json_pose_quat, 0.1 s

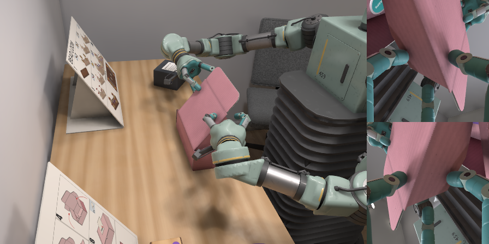R 490 -103 152, -30 92 -27, -82 -39 -42, 57, tips 0 -37 147, 31 17 147, -31 18 147. L 491 97 152, -30 -93 -23, 82 -37 43, 56, tips 0 37 146, 31 -17 146, -31 -18 146. Base. Camera 804 797 675, -22 -79 -57, -97 23 4
{"right": {"position": [0.490, -0.103, 0.152], "rotation": [0.455, -0.732, 0.315, 0.398], "gripper": 0.057, "thumb": [0.000, -0.037, 0.147], "index": [0.031, 0.017, 0.147], "middle": [-0.031, 0.018, 0.147]}, "left": {"position": [0.491, 0.097, 0.152], "rotation": [0.468, 0.722, 0.308, -0.406], "gripper": 0.056, "thumb": [0.000, 0.037, 0.146], "index": [0.031, -0.017, 0.146], "middle": [-0.031, -0.018, 0.146]}, "base": [0.000, 0.000, 0.000]}

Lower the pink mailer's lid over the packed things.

{"right": {"position": [0.474, -0.102, 0.127], "rotation": [0.455, -0.778, 0.255, 0.350], "gripper": 0.058, "thumb": [0.000, -0.036, 0.147], "index": [0.033, 0.018, 0.147], "middle": [-0.032, 0.018, 0.147]}, "left": {"position": [0.475, 0.097, 0.128], "rotation": [0.469, 0.767, 0.243, -0.365], "gripper": 0.057, "thumb": [0.000, 0.037, 0.147], "index": [0.033, -0.017, 0.147]}}
